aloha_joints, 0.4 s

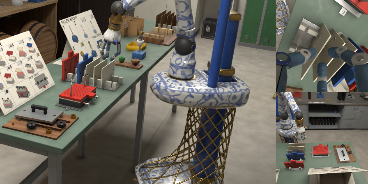R joints -40 10 -36 113 0 51 36, 470 31 1027, 14 -9 -99, 85 -50 16, 24, tips 0 -20 146, 17 10 147, -17 10 146. Torso joints 528. Base. Camera 775 1931 1635, -23 -90 -38, -97 21 8
[-0.707, 0.180, -0.624, 1.978, 0.004, 0.887, 0.629, 0.17, 0.000, -0.020, 0.146, 0.017, 0.010, 0.147, -0.017, 0.010, 0.146, 0.528, 0.000, 0.000, 0.000]

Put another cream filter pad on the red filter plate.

[-0.558, 0.325, -0.659, 1.895, 0.233, 0.989, 0.331, 0.16, 0.000, -0.019, 0.146, 0.017, 0.010, 0.146, -0.017, 0.010, 0.146, 0.529, 0.000, 0.000, 0.000]
